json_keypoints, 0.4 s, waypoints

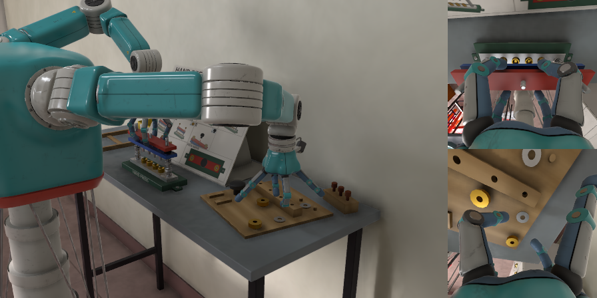R 428 -433 57, 1 0 -100, -52 -85 0, 51, tips 0 -36 117, 96 0 109, 0 29 111, -96 0 109. L 351 9 116, 0 -1 -100, 70 -71 0, 67, tips 0 40 123, 40 0 123, 0 -40 123, -41 0 123. Base. Camera -266 -1102 506, 59 74 -32, 78 -62 -1
{"right": {"points": [427.0, -433.4, 177.0, 446.1, -403.2, 57.1, 409.3, -463.7, 56.9], "thumb": [0.0, -35.6, 117.5], "index": [96.1, 0.0, 108.8], "middle": [0.0, 28.7, 111.4], "ring": [-96.1, 0.0, 108.7]}, "left": {"points": [351.4, 9.7, 235.8, 382.0, -22.1, 116.0, 320.8, 40.2, 115.7], "thumb": [0.0, 40.4, 122.7], "index": [40.5, 0.0, 122.7], "middle": [0.0, -40.3, 122.6], "ring": [-40.6, 0.0, 122.7]}, "base": [0.0, 0.0, 0.000]}

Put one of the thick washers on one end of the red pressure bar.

{"right": {"points": [427.1, -433.4, 176.9, 441.6, -410.7, 57.0, 414.0, -456.2, 56.9], "thumb": [0.0, -26.6, 113.3], "index": [94.0, 0.0, 109.8], "middle": [0.0, 16.6, 106.0], "ring": [-94.1, 0.0, 110.7]}, "left": {"points": [351.4, 9.7, 235.8, 381.9, -22.0, 116.0, 320.9, 40.1, 115.7], "thumb": [0.0, 40.3, 122.8], "index": [41.2, 0.0, 122.7], "middle": [0.0, -40.1, 122.7], "ring": [-40.8, 0.0, 122.8]}, "base": [0.1, 0.0, 0.000]}
